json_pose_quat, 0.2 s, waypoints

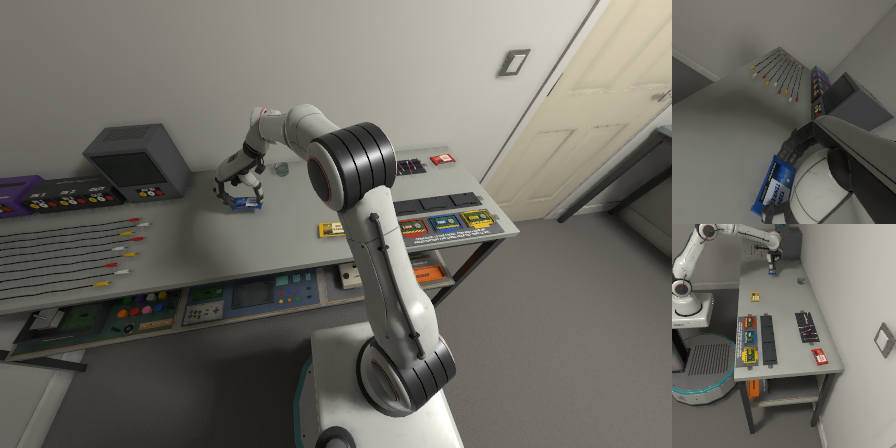R 627 369 66, 1 1 -100, 11 99 1, 75, tips 21 16 177, 33 110 178, 9 114 178, -14 59 80, -31 59 73. Base. Camera 17 146 636, 62 -10 -78, -16 -99 0
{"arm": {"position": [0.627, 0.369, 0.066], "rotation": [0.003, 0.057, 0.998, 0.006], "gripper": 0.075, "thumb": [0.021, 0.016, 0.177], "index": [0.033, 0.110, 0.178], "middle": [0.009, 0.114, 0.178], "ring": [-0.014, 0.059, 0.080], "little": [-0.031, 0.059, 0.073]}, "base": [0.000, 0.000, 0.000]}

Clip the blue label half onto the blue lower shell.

{"arm": {"position": [0.611, 0.329, 0.077], "rotation": [0.002, 0.052, 0.999, 0.005], "gripper": 0.060, "thumb": [0.022, 0.028, 0.176], "index": [0.033, 0.104, 0.177], "middle": [0.009, 0.106, 0.176], "ring": [-0.014, 0.060, 0.080], "little": [-0.031, 0.059, 0.072]}}
